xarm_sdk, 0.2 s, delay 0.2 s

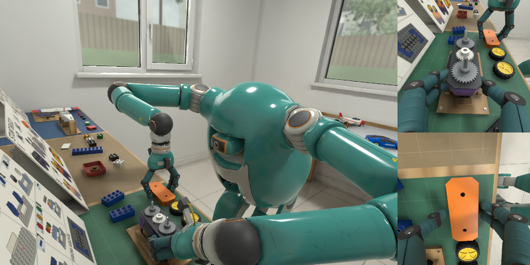R 363 -77 820, -1 -1 -100, -100 0 1, 63, tips 0 -41 146, 12 39 147, -12 40 147. L 476 155 856, 0 -82 -58, -100 1 -1, 45, tips 0 32 145, 12 -31 146, -12 -30 146. Base. Camera 710 515 1255, -61 -73 -31, -78 63 6
right.set_servo_cartesian([363.3, -77.0, 820.4, 179.5, -0.3, -90.1])
right.set_gripper_position(424)
right.move_thumb(0.0, -40.8, 145.7)
right.move_index(11.5, 39.0, 146.8)
right.move_middle(-11.5, 39.6, 146.9)
left.set_servo_cartesian([475.6, 155.1, 855.9, -179.3, -54.6, -91.0])
left.set_gripper_position(306)
left.move_thumb(0.0, 32.0, 144.7)
left.move_index(11.5, -30.6, 146.2)
left.move_middle(-11.5, -30.4, 146.0)
base.move(0.0, 0.0, 0.0)

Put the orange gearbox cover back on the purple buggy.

right.set_servo_cartesian([363.7, -76.9, 820.3, 179.5, -0.3, -90.1])
right.set_gripper_position(337)
right.move_thumb(0.0, -33.3, 145.7)
right.move_index(11.5, 31.7, 146.8)
right.move_middle(-11.5, 32.3, 146.9)
left.set_servo_cartesian([475.6, 155.6, 851.3, -179.6, -54.4, -90.6])
left.set_gripper_position(204)
left.move_thumb(0.0, -0.6, 132.7)
left.move_index(11.5, -5.5, 138.4)
left.move_middle(-11.5, -5.5, 138.3)
base.move(0.0, -0.1, 0.0)
